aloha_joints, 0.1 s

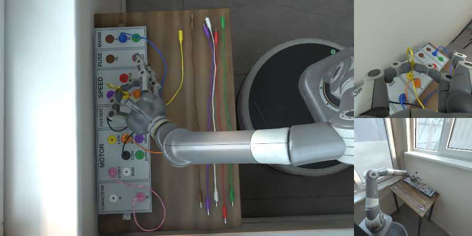R joints -37 31 -54 99 -56 47 167, 673 -263 141, 28 -81 -52, -93 -37 8, 4, tips 0 -15 159, 30 96 175, 0 12 160, -30 96 176. Torso joints 506. Base. Camera 614 11 1373, -4 -11 -99, -90 43 -1
[-0.641, 0.539, -0.944, 1.728, -0.978, 0.812, 2.907, 0.02, 0.000, -0.015, 0.159, 0.030, 0.096, 0.175, 0.000, 0.012, 0.160, -0.030, 0.096, 0.176, 0.506, 0.000, 0.000, 0.000]

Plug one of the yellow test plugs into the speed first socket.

[-0.642, 0.586, -0.947, 1.766, -0.975, 0.746, 2.991, 0.00, 0.000, 0.004, 0.145, 0.030, 0.095, 0.176, 0.000, -0.016, 0.140, -0.030, 0.095, 0.176, 0.506, 0.000, 0.000, 0.000]
